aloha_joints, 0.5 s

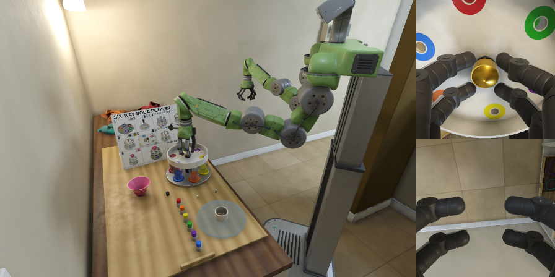R joints 34 15 83 16 118 151 42, 495 -480 193, 0 0 -100, 75 66 0, 34, tips 19 -25 130, 18 25 130, -18 24 130, -18 -25 130. L joints 8 20 73 14 51 -136 137, 602 269 144, -1 0 -100, 6 -100 0, 19, tips 18 17 147, 18 -18 146, -18 -18 146, -18 18 147. Torso joints 731. Base. Camera 139 1122 719, 34 -82 -46, -93 -38 -1
[0.138, 0.348, 1.276, 0.240, 0.896, -2.380, 2.384, 0.15, 0.018, 0.017, 0.147, 0.018, -0.018, 0.146, -0.018, -0.018, 0.146, -0.018, 0.018, 0.147, 0.599, 0.263, 1.454, 0.274, 2.052, 2.631, 0.735, 0.27, 0.019, -0.025, 0.130, 0.018, 0.025, 0.130, -0.018, 0.024, 0.130, -0.018, -0.025, 0.130, 0.731, 0.000, 0.000, 0.000]

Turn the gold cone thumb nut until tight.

[0.138, 0.338, 1.259, 0.270, 0.899, -2.388, 2.293, 0.01, 0.018, 0.007, 0.147, 0.018, -0.009, 0.147, -0.018, -0.009, 0.147, -0.018, 0.008, 0.147, 0.599, 0.263, 1.454, 0.274, 2.051, 2.631, 0.735, 0.27, 0.019, -0.026, 0.130, 0.018, 0.026, 0.131, -0.018, 0.025, 0.130, -0.018, -0.025, 0.131, 0.731, 0.000, 0.000, 0.000]
